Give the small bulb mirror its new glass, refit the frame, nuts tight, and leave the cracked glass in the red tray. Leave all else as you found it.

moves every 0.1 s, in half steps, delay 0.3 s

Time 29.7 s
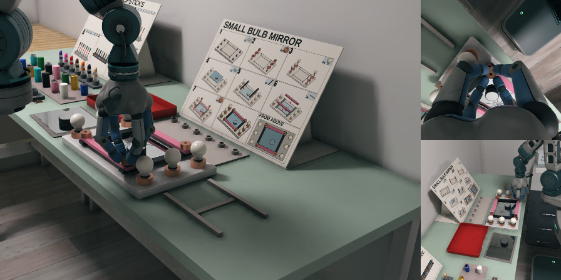C522 R461608492501600500423501564019t500482658i519500658m500519658r481500658e418485487

Ri498500499
R500504498t500501500
R500496500r502500500
R500490500500506500500i498500499
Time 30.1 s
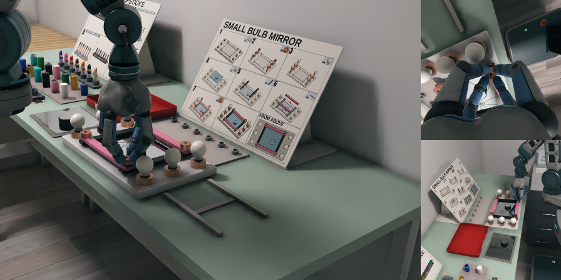C522 R461608492500600500411500546018t500481657i519500658m500519658r481500657e418485487

R500490500500546500500
R500496500500592500500i500500501r501500500
R500500500498614500500t500499500m500501500r499500500
R500500500498616500500
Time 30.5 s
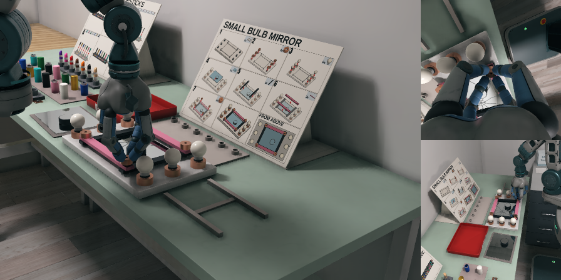C522 R461606492500600500419500558016t500482657i517500657m500518657r482500657e416485487

R500500500500616500500i501500500
R500500500500618500500
R500500500500618500500
R500500500500618500500
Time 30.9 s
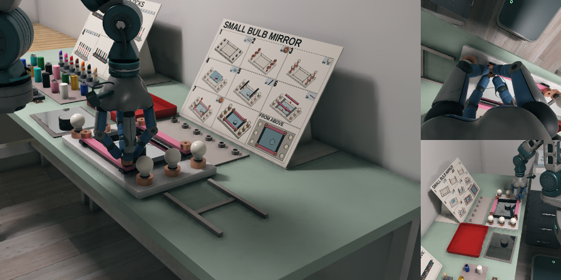C522 R461606492500600500491500600018t500481657i518500658m500518657r482500657e416485491

R500500500500618500500
R500500500500616500500
R500500500500616500500
R500500500500618500500
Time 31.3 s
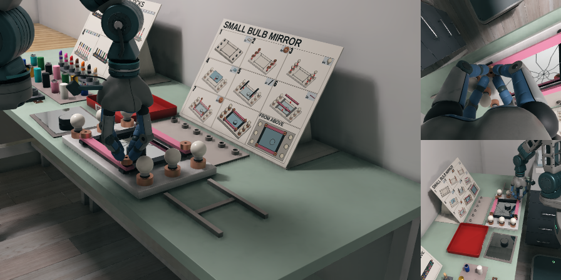C522 R461606492500600500571500570018t500481657i518500658m500519657r482500657e415485495

R500500500500618500500
R500500500500616500500
R500500500500616500500
R500500500500618500500
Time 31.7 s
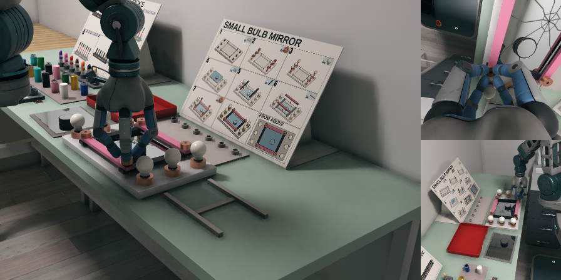C522 R461606492500600500600500491018t500481657i518500658m500519657r482500657e415486498

R500500500500618500500
R500500500500618500500
R500500500500616500500
R500500500500616500500
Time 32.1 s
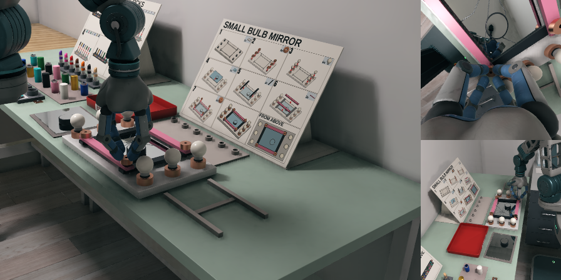C522 R461606492500600500557500418018t500481657i518500658m500519657r482500657e415486500

R500500500500618500500
R500500500500618500500
R500500500500618500500
R500500500500616500500
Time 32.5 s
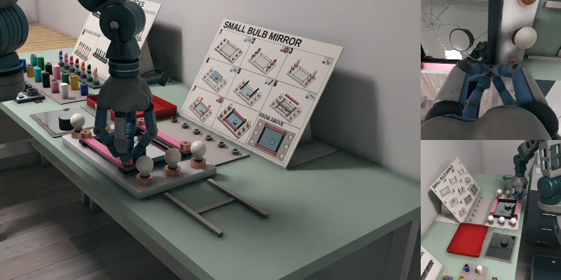C522 R461606492500600500473500404018t500481657i518500658m500519657r482500657e414487501

R500500500498616500500
R500502500498610500500
R498510500500570500500
R500516500500518500500
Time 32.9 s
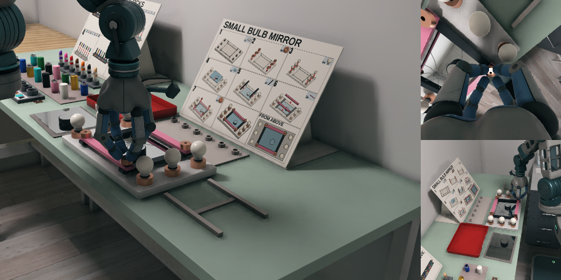C522 R461606492500600500409500459018t500481657i518500658m500519657r482500657e414488503

R500512500500456500500
R500508500500408500500t500500501
R500508500500386500500
R500508500500382500500i498500499m500499500r501500500
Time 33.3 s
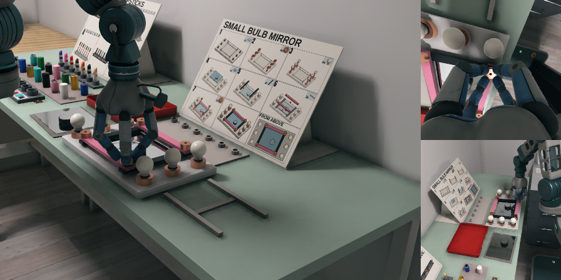C522 R461608492500600500403500475018t500482657i519500658m500519657r482500657e415488503

R500508500500380500500
R500508500500380500500t500500499
R500508500500382500500i499500500
R500508500500382500500
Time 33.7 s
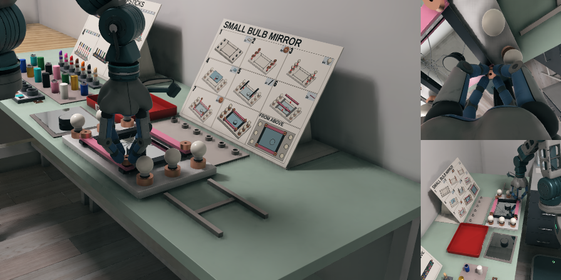C522 R461608492501600500454500411018t500482658i518500657m500519657r482500657e415487502

R500508500500382500500
R500508500500382500500
R500508500500382502500e508502497
R500508500500382502500e508502497
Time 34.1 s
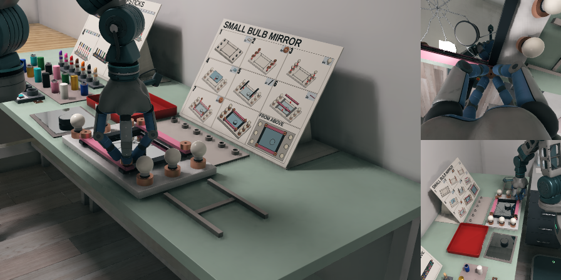C522 R461608492501600500537500407018t500481657i518500657m500519657r482500657e416487500

R498506500500382500500e507498491
R498508498500380500500
R500508498500380500500
R500506500500382500500
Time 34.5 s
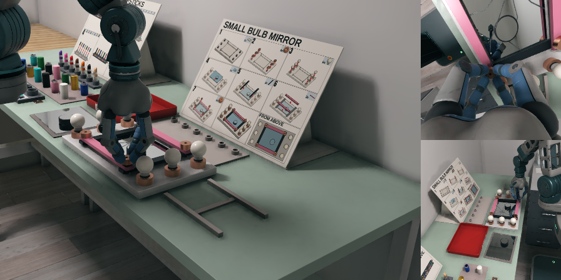C522 R461608492500600500595500468018t500481657i519500658m500519657r482500657e416486499

R500508498500382500500
R500508500500382500500
R500506500498382500500
R500506498498382500500
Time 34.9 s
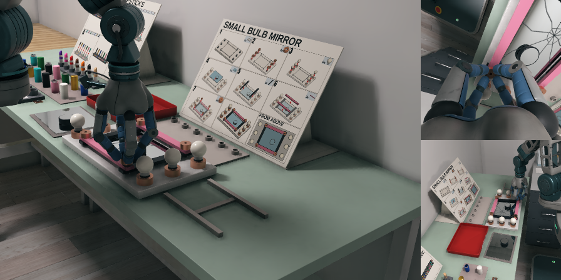C522 R461608492500600500586500552018t500481657i519500658m500519657r482500657e417486496

R500506498500382502500
R500506498500390502500
R500508498500430500500
R500508500500472500500
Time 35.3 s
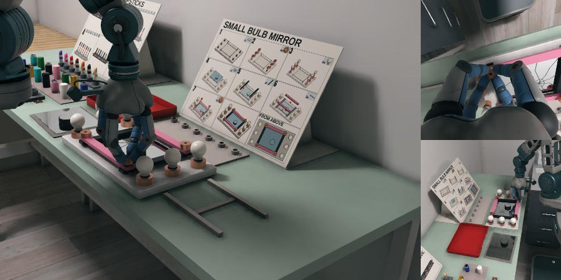C522 R461608492500600500517500599018t500481657i519500658m500519657r482500657e417485493

hold
R500506498
hold
Rr500499500
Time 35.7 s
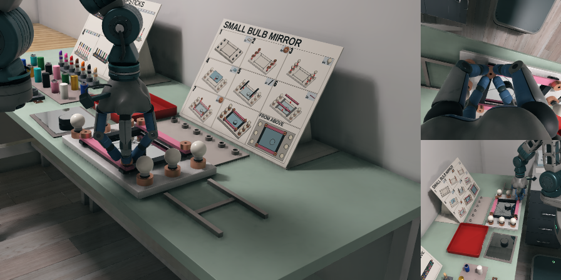C522 R461608492500600500486500599019t500481657i519500658m500519657r482500657e418485491

R500502498i499500500
R500496500t500499500i501500500m500501500r499500500
R500494500t500496500i504500500m500503500r497500500
Rt500494500i506500500m500506500r495500500
R500508498t500494500i507500500m500507500r493500500
R500520498t500496501
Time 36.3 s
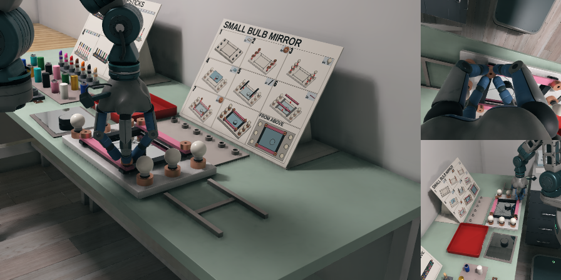C522 R461607492500600500486500599019t500481657i520500658m500519658r481500657e417485491

R498516500
hold
hold
R500500500
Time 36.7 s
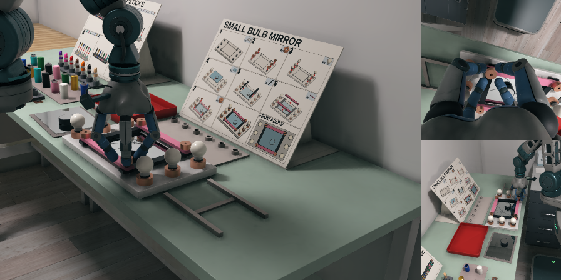C522 R461609492500600500486500599033t500474657i526500658m500526658r475500657e419485491

Rt500505500i494500500m500495500r504500501
hold
Rt500505500i494500500m500495500r505500500
Rt500505500i494500500m500495500r506500500
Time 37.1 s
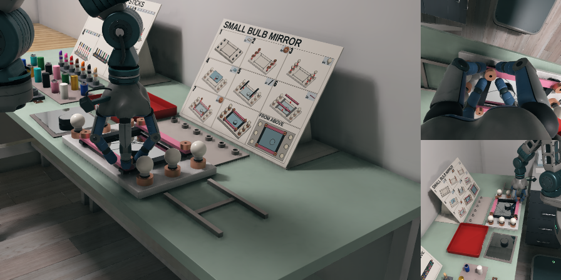C522 R461609492500600500485500599032t500475658i526500658m500526658r474500657e419485491

Rt500505500i494500500m500495500r506500500
Rt500501499i497500499m500498499r502500499
Rt500504497i493500496m500493496r507500496
Rt500507496i489500494m500489494r511500494
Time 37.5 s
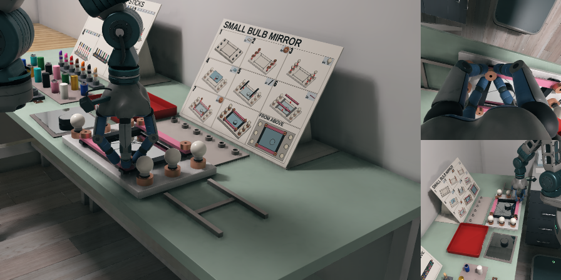C522 R461609492500600500485500599022t500480658i520500659m500521658r479500659e419485491

Rt500508496i487500493m500487494r513500493
R500498500
R502496500r512500494
R502496500
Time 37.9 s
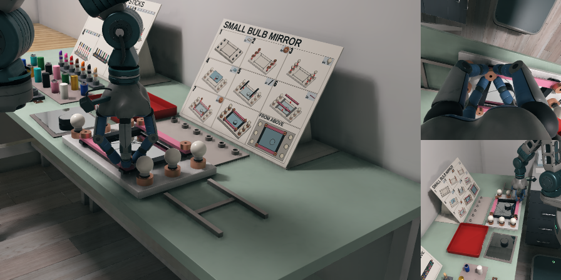C522 R461609492500600500485500599021t500481657i519500658m500520657r480500657e419485491

R500496500
R500496500
hold
R500500500
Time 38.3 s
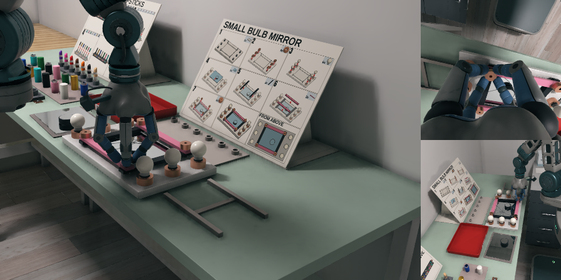C522 R461609492500600500485500599020t500481657i519500657m500520657r480500657e418485491

hold
R500496500
R500474500
R505450505500508500500
R525444531500536500500
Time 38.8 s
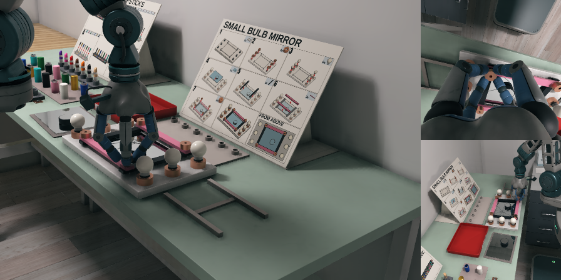C522 R461608492500600500485500599020t500481657i519500657m500520657r480500657e418485491

R547452560500566500500
R564472580500582500500
R569490587500586500500
R569500589500584500500
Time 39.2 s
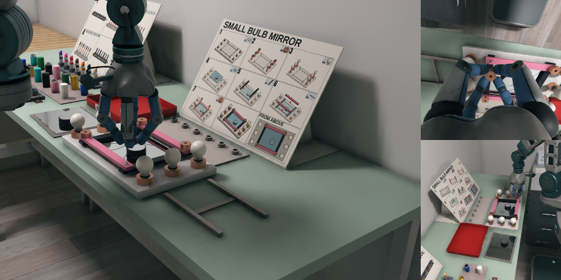C522 R466598499500600500511500599020t500481657i519500657m500520657r480500657e412484495

R571502589500584500500
R571500589502584500500
R571500589502584498500
R569506589502584498500
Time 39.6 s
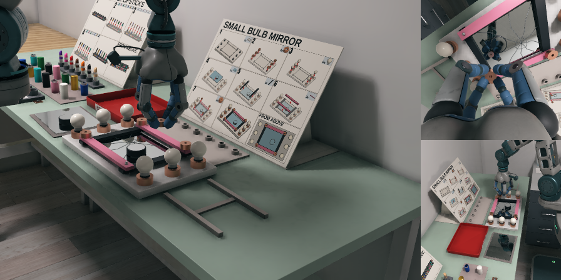C522 R480596518499600499568501574020t500481657i519500657m500520657r480500657e423489506

R567516585502580498500
R554544565500568498500
R535572544500552498500
R517582522502528498500
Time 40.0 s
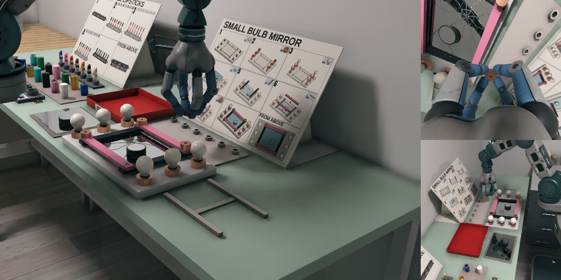C522 R495598537499600500598501521020t500481657i519500657m500520657r480500657e435499517

R505576507
R502560498
R500542498
R500522500
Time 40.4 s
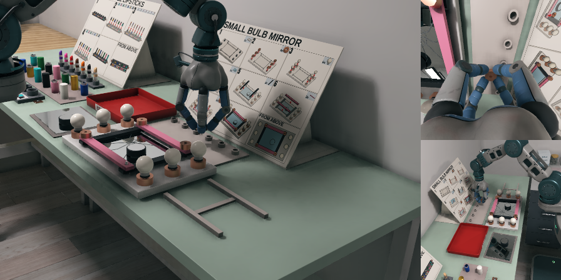C522 R499613543499600499600501497020t500481657i519500657m500520657r480500657e443509523

hold
hold
Rt500503498i494500497m500494497r506500497
R500506498t500499500i500500501m500499500r500500501
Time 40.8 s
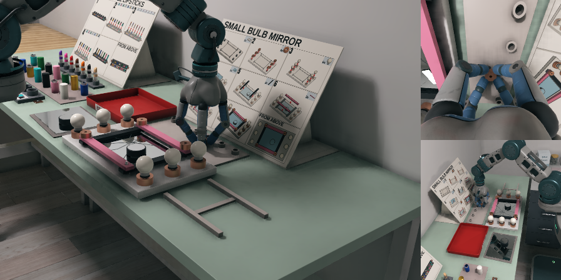C522 R499619543500600500600500497020t500481657i519500657m500520657r480500657e445511523

R500504498t500498500i502500500m500502500r498500500
R500500498t500496500i504500500m500504500r496500500
R500480500t500495500i507500500m500506500r494500500
R500452500i508500500m500506500r494500500
R498418498500502500500i505500500m500503500r497500500
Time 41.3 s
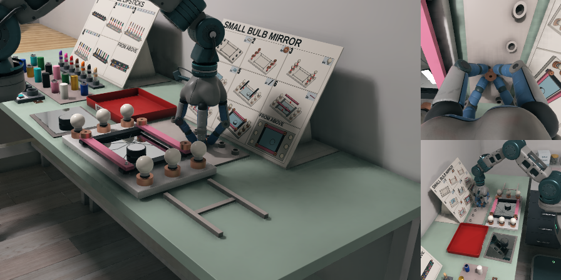C522 R499619543500600500600500497025t500478657i520500657m500522657r478500657e445511523

R494402489500504500500i502500500
R483418454500512500500
R472446417500522502500t500499500
R465476400500528502500
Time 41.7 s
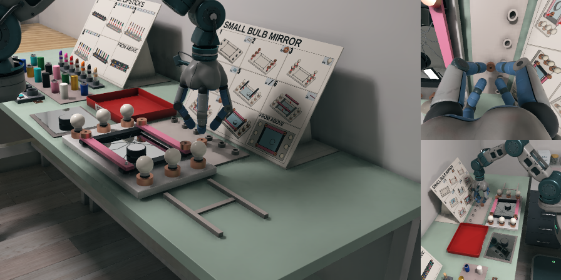C522 R499603542500600500600500496034t500474657i527500657m500527657r473500657e439504521

R466496406500528502500
R473512425498528502500
R482518448498526500500
R490512473498516500500
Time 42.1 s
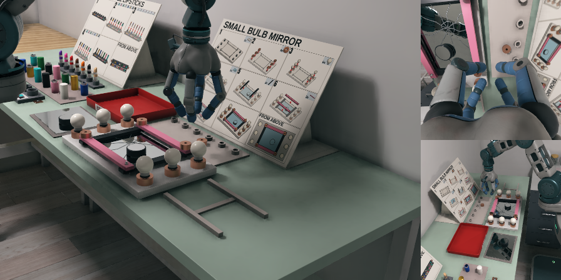C522 R493597523500600501597500478035t500473657i527500657m500527657r473500657e432495511

hold
R500500500
hold
hold
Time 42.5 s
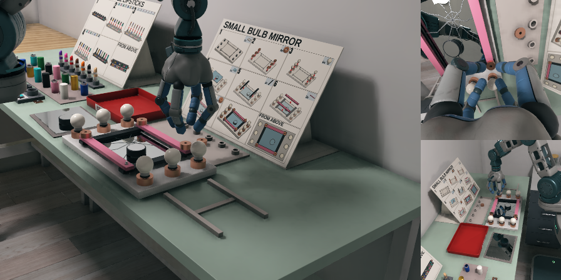C522 R490599516500600500594500466035t500473657i527500657m500527657r473500657e431494508

hold
R500506500500544500500t500510500i490500500m500490500r510500500
R500510500500588500500t500500501i499500500m500499500r501500500
R500512500500604500500t500503500i496500500m500497500r504500500
R500512500500604500500t500505500i495500500m500495500r505500500
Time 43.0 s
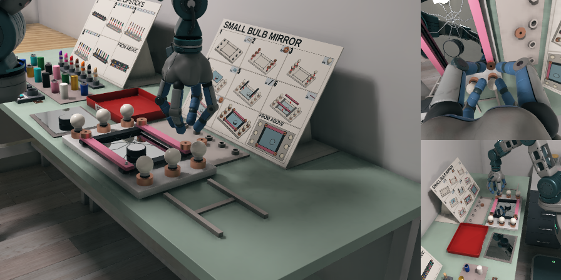C522 R490599516500600500593500462034t500473657i527500657m500527657r473500657e431494509

R500512500500606498500t500505500i495500500m500495500r505500500
R500514500500606498500t500505500i495500500m500495500r505500500
R498512500500606500500t500501499i498500499m500498499r502500499
R500512500500606500500t500501499i498500499r502500499
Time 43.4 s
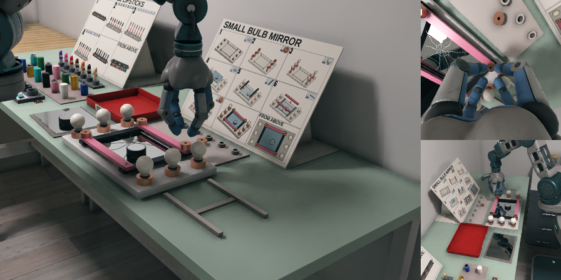C522 R490602516500600500541500409022t500480658i521500658m500521658r479500658e431496510

R500512500500606500500t500501499m500499499
R500512500500604498500t500501500m500499500
R500514500500604500500
R500514500500598500500
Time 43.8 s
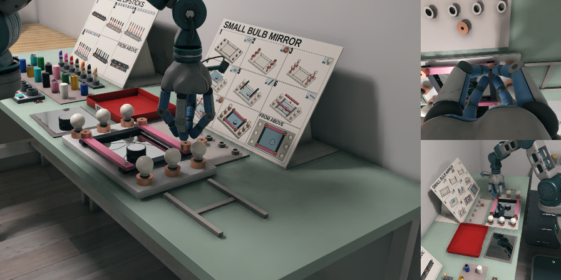C522 R490605516500600500463500407016t500483657i517500657m500517657r483500657e432498512

R500514500500562500500
R500514500500516498500
R500510500500454500500e501508504
R500506500500406500500e502504500
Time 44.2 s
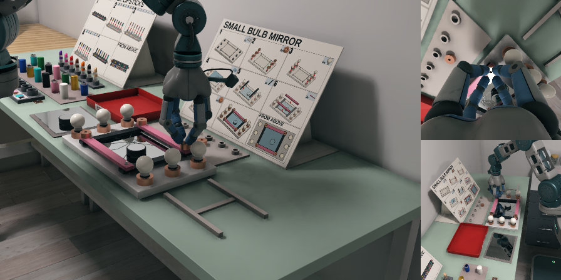C522 R490608516500600500411500454014t500483657i517500657m500517657r483500657e432500512

R500506500500384500500
R500506500500380500500
R498506500500380500500
R498506500500380500500
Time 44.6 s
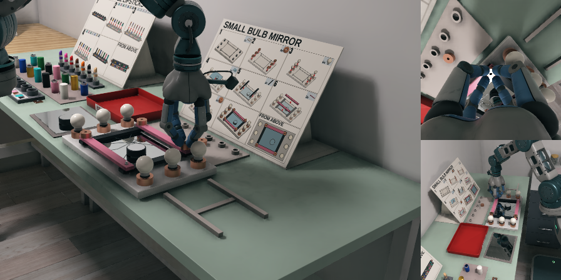C522 R490608516500600500436500423014t500484657i517500657m500517657r483500656e433500512

R500506500500380500500
R500506500500380500500
R500506498500380502500
R500506498498380502500
